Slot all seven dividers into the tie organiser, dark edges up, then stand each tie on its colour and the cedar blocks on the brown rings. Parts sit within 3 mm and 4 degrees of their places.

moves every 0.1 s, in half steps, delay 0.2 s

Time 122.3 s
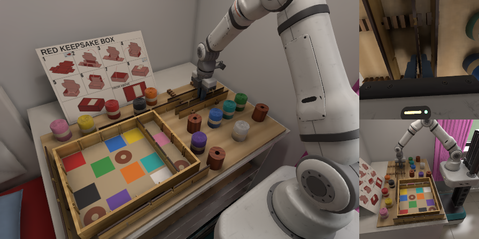C543 R532636430500600500558501418004e558514367

hold
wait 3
R500480500
R499458497500498500500
R492434489500484500500
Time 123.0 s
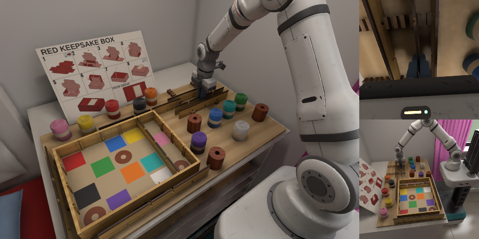C543 R532635430499600500558501418004e559513367

R482424479500472500500
R464436458500464500500
R447460438501462498500
R436482425501464498500
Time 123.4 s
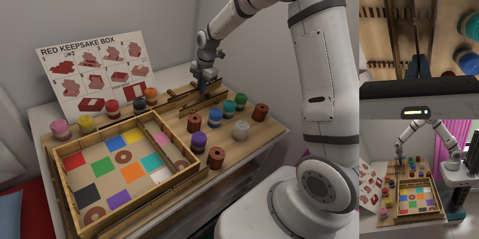C543 R528621425499600501571501430004e559506358

R431494417500466500500
R428498414500466500500
R428500414500466500500
R427500416500466500500
